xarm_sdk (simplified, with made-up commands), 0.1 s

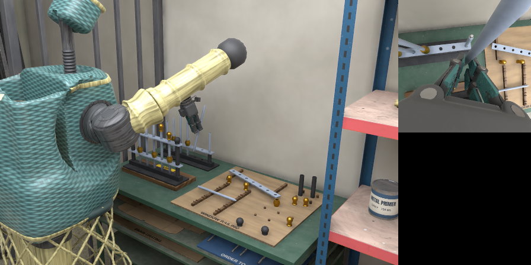R 749 60 231, 35 -12 -93, -33 -94 0, 11. Base. Camera -709 -1331 915, 69 65 -33, 69 -73 0
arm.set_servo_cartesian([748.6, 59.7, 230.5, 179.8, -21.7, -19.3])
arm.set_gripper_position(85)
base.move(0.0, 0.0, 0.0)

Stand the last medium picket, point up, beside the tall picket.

arm.set_servo_cartesian([769.4, 92.1, 232.9, 180.3, -28.2, -13.4])
arm.set_gripper_position(3)
base.move(-0.1, 0.0, 0.0)
